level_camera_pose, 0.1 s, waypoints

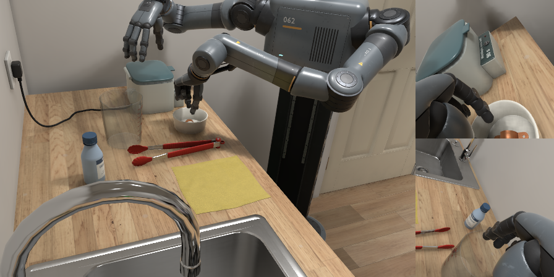R -149 331 1048, 0 100 0, -41 0 -91, 96, tips 17 -13 122, 29 106 124, 6 107 125, -18 107 121. L -29 510 1069, 0 100 -1, 59 0 -81, 13, tips 12 -27 123, 25 -68 125, 6 -45 65, -14 -43 57. Camera 585, 3 50 86, 100 -5 0
R463583512500600500459500409096t500500500i500500500m500500500r500500500 L493628517500600499559500419013t500500500i500500500m500500500r500500500

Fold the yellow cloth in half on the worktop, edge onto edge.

L493624517501600499559499419013t500499500i500500499m500500499r500500499
